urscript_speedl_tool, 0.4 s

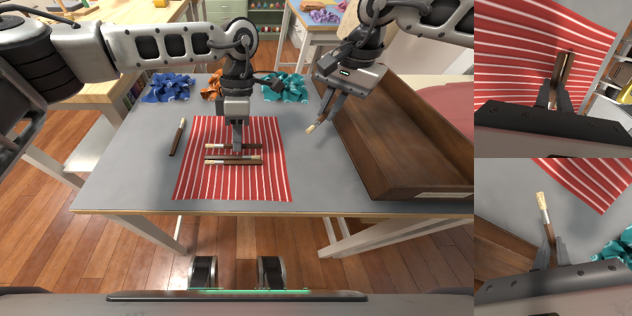R 222 265 342, 0 100 0, -71 0 71, 14. L 1 310 278, 0 95 -30, -1 -30 -95, 14. Base. Head 0 53. Camera 346, 0 80 61, 100 0 0

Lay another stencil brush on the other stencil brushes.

speedl(in_tool([0.001, -0.001, 0.000, 0.00, 0.00, 0.01]), a=5) # right
rq_move(238) # right
speedl(in_tool([0.001, -0.001, 0.011, -0.01, -0.01, 0.00]), a=5) # left
rq_move(237) # left
set_base([0.000, 0.000, 0.000])
set_head([0.00, 0.00])
